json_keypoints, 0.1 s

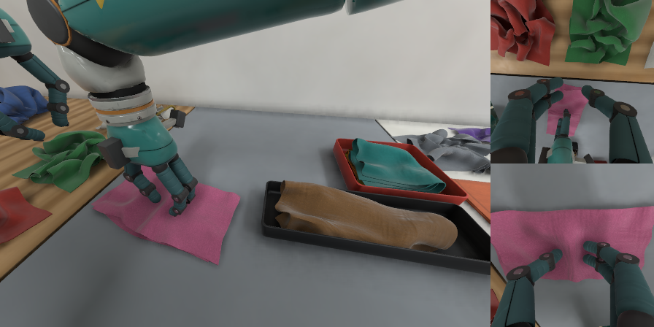R 356 191 17, -1 -1 -100, -14 -99 1, 31, tips 0 -24 145, 12 25 146, -12 24 146. L 369 369 132, -1 0 -100, 100 4 -1, 27, tips 0 23 146, 12 -22 146, -12 -21 146. Base. Head 12 38. Camera 192 18 248, 77 16 -62, 21 -98 0
{"right": {"points": [357.7, 191.5, 137.4, 360.0, 216.0, 17.2, 352.9, 165.7, 17.6], "thumb": [0.0, -23.7, 145.3], "index": [11.5, 24.6, 146.1], "middle": [-11.5, 24.0, 146.3]}, "left": {"points": [369.4, 369.6, 252.2, 392.3, 370.0, 132.0, 345.2, 368.1, 132.3], "thumb": [0.0, 22.8, 145.5], "index": [11.5, -21.5, 146.4], "middle": [-11.5, -21.2, 146.5]}, "base": [0.0, 0.0, 0.000], "head": [0.211, 0.664]}

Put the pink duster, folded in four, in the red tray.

{"right": {"points": [357.6, 191.3, 136.2, 359.3, 212.1, 16.1, 353.4, 169.8, 16.3], "thumb": [0.0, -18.6, 145.3], "index": [11.5, 20.6, 146.1], "middle": [-11.5, 20.0, 146.2]}, "left": {"points": [369.5, 369.7, 252.3, 392.7, 370.1, 132.2, 345.0, 368.2, 132.4], "thumb": [0.0, 23.6, 145.6], "middle": [-11.5, -21.3, 146.4]}}
